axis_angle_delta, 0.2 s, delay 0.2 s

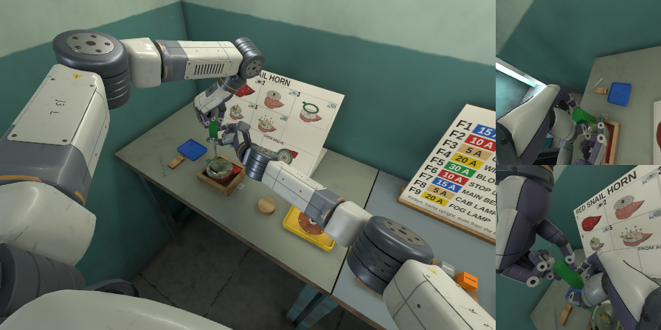R 593 356 165, -4 95 -31, 100 4 0, 22, tips 15 21 125, 15 73 125, 6 44 74, -10 40 66, -22 39 59. L 591 362 206, 0 0 -100, 56 -83 0, 12, tips 16 -27 124, 15 -62 125, 6 -44 68, -10 -40 61, -21 -40 55. Base. Head 24 48. Camera 122 32 646, 61 27 -74, 41 -91 0

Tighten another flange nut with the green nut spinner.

right position: 0.0 0.0 0.0; gripper: 2.3; thumb: 0.0 -0.1 0.0; index: 0.0 0.0 0.0; middle: 0.0 0.0 0.0; ring: 0.0 0.0 0.1; little: 0.1 0.0 0.0
left position: 0.0 0.2 0.0; rotation: 0.00 0.00 -1.00 26.5; gripper: 0.0; thumb: 0.1 -1.4 -0.4; index: 0.2 1.3 -0.4; middle: 0.0 0.0 -0.4; ring: 0.0 -0.1 -0.3; little: 0.0 -0.1 -0.3
base: 0.0 0.0 0.0
head: -0.1 0.0
